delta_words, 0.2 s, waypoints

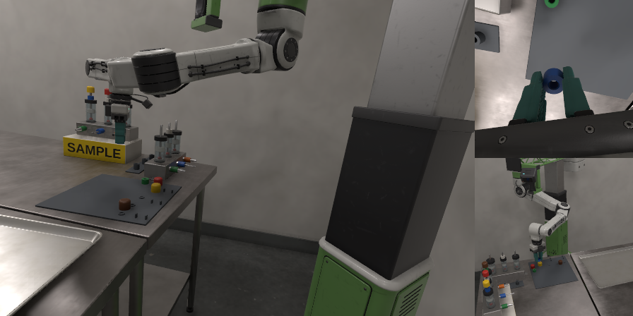R -386 207 895, 0 100 0, 31 0 -95, 25. Base. Camera 373, 3 24 97, 99 -12 0

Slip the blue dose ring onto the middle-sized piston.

R right 28 up 26 away 36 tipaway 0 close 10 B500500500
